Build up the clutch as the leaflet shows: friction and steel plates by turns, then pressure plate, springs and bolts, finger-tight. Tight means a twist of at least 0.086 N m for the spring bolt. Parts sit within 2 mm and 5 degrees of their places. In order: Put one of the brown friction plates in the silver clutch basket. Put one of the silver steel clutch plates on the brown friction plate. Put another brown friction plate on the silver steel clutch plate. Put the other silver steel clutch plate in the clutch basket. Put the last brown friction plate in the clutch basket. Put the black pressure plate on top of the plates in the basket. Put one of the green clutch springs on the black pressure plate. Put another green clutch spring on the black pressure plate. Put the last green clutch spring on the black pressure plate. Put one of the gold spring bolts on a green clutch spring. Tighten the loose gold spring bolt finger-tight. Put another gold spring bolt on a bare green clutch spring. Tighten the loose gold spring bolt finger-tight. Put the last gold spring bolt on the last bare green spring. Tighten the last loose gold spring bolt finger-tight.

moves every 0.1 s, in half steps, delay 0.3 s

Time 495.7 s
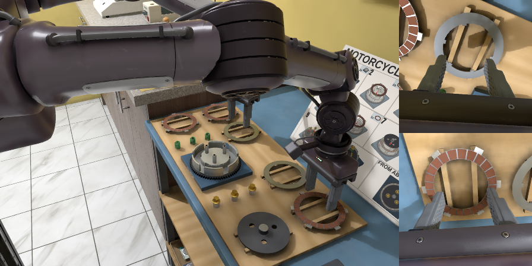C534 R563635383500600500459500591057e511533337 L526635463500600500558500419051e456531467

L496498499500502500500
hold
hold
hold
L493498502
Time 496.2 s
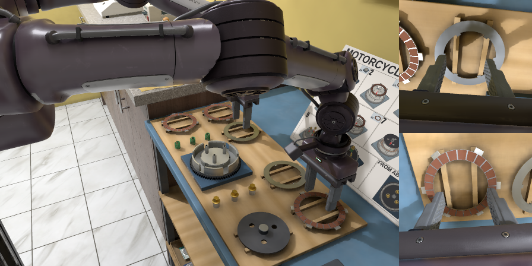C534 R563636383500600500458500591057e511533337 L527636464500600500541500409051e457535465

L491498501
L492498499
hold
hold
R498502493500502500500
R498508487
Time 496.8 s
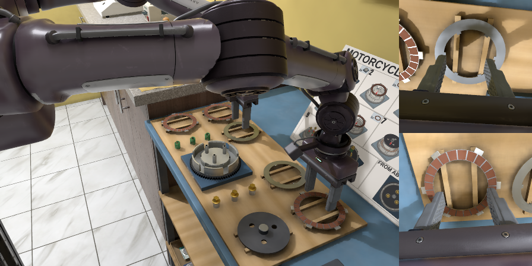C534 R563636383500600500458500591057e511533337 L527636464500600500541500409051e457534466

R498514489500502500500
R497518497
R496518501
R496514501
R496510499
R496508499
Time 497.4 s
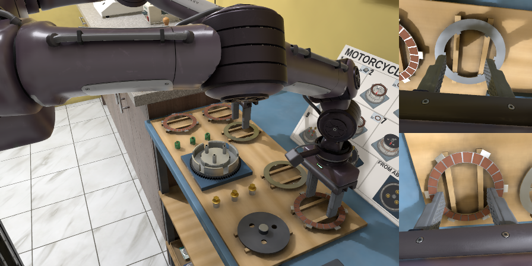C534 R563638381500600500459500591057e511535337 L527636464500600500542500409051e457534466

R496506499
hold
hold
R496498501
hold
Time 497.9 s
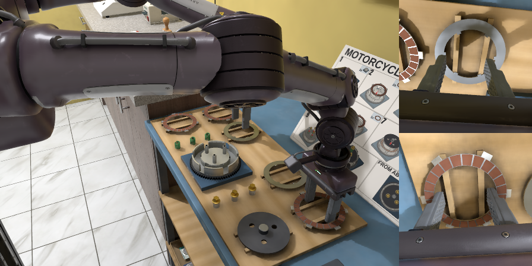C534 R563642381500600500459500591057e511537338 L527636464500600500542500409051e457534466

hold
R496500499500500500514
hold
hold
hold
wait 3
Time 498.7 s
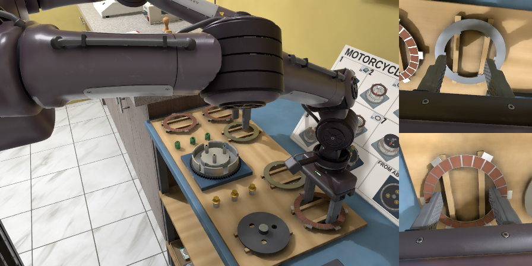C534 R563643381500600500459500591064e511537338 L527636464500600500542500409051e457534466

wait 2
R496494501
R496476501
R496454501
R490436503
R480428508
R462440523
R443462539
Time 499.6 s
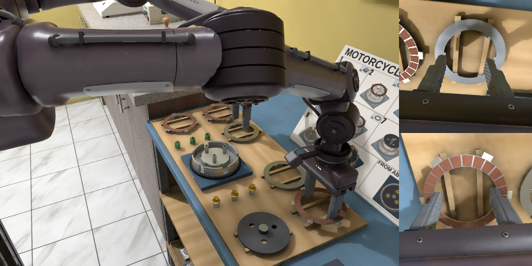C534 R563638381500600500459500591064e511534336 L527636464500600500542500409051e457534466

R426484552
R416494561 L496498501
R411498564
R411498564
R411498564
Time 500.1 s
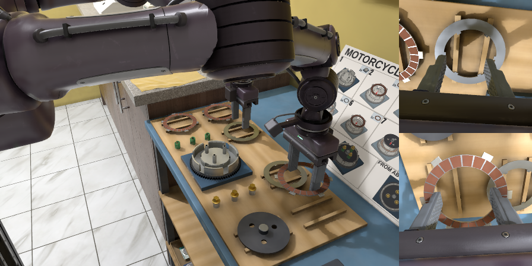C534 R551625389500600500459500591064e511526333 L527636464500600500542500409051e457534466

R412500562
R412500562e493504549
R414498563e490500552
R422496557
R432498548
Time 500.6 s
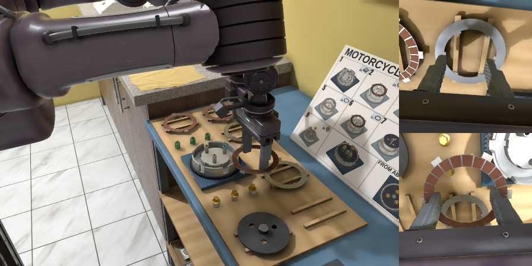C534 R527625407500600500459501591064e510528340 L527636464500600500542500409051e457534466

R449498535
R467500522
R484498509
hold
R499498497
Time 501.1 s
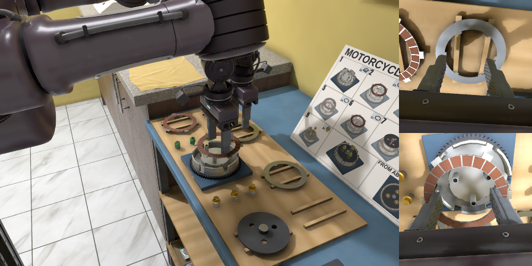C534 R508625421500600499459501591064e507528353 L526636465500600500542500409051e457535466

hold
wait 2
R499498497
R499500496
hold
R499498497
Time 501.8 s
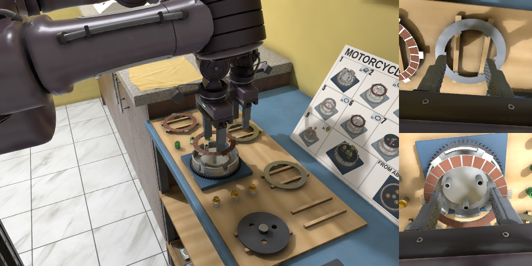C534 R506625423500600500459500591064e507529354 L527636464500600500542500409051e457535466

hold
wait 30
R500506500 L502502494
R500516500 L506508489
R499522497 L503514491
R499524497 L499516496
